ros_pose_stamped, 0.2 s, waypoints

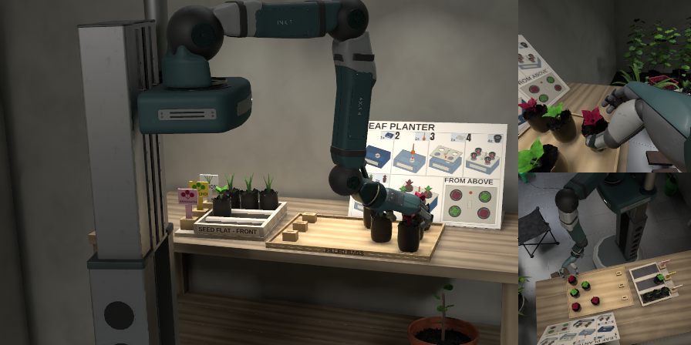R 506 288 96, 19 71 -68, 96 -26 0, 62, tips 16 9 125, 21 88 126, 4 83 126. Base. Camera 363 -1516 634, -12 97 -22, 99 11 -4
pose: {position: {x: 0.5062, y: 0.2884, z: 0.0956}, orientation: {x: -0.730, y: -0.556, z: -0.315, w: 0.243}}
gripper: {position: 0.0616}
thumb: {thumb_x: 0.0156, thumb_y: 0.0085, thumb_z: 0.1246}
index: {index_x: 0.0214, index_y: 0.0877, index_z: 0.1259}
middle: {middle_x: 0.0040, middle_y: 0.0826, middle_z: 0.1257}
base: {forward: 0.0000, left: 0.0000, turn_left: 0.000}

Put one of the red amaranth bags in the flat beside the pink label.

pose: {position: {x: 0.5095, y: 0.3013, z: 0.0638}, orientation: {x: -0.725, y: -0.562, z: -0.313, w: 0.246}}
gripper: {position: 0.0499}
thumb: {thumb_x: 0.0146, thumb_y: 0.0147, thumb_z: 0.1246}
index: {index_x: 0.0214, index_y: 0.0834, index_z: 0.1259}
middle: {middle_x: 0.0040, middle_y: 0.0736, middle_z: 0.1258}
base: {forward: 0.0000, left: 0.0000, turn_left: 0.001}
